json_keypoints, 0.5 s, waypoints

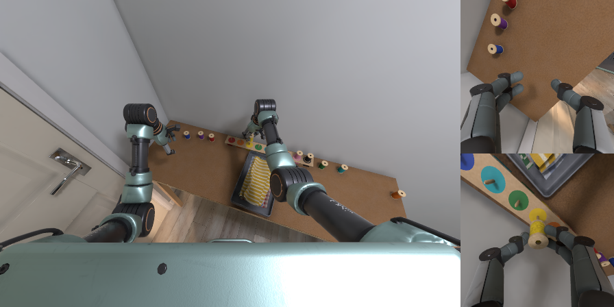R 662 -114 97, 21 10 -97, -44 90 0, 22, tips 0 -20 146, 12 19 147, -12 19 146. L 544 263 173, 22 -6 -97, -95 -25 -20, 44, tips 0 31 146, 12 -30 146, -12 -30 147. Base. Head 0 56. Camera 126 1 732, 56 0 -83, 0 -100 0
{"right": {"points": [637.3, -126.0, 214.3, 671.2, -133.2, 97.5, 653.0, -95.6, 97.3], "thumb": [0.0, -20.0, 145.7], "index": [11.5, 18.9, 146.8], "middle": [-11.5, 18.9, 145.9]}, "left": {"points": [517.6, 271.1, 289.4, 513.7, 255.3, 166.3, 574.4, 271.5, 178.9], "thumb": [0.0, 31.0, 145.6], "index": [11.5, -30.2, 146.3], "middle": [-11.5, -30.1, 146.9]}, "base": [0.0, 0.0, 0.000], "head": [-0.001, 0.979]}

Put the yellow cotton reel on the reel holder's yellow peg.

{"right": {"points": [637.5, -124.9, 209.0, 668.3, -125.7, 92.3, 656.4, -101.0, 92.1], "thumb": [0.0, -12.0, 143.7], "index": [11.5, 12.1, 144.2], "middle": [-11.5, 13.9, 144.9]}, "left": {"points": [517.7, 271.2, 289.4, 513.7, 255.5, 166.2, 574.4, 271.7, 178.9], "thumb": [0.0, 31.5, 145.6], "index": [11.5, -30.5, 146.3], "middle": [-11.5, -30.3, 146.8]}, "base": [-0.1, -0.2, 0.000]}
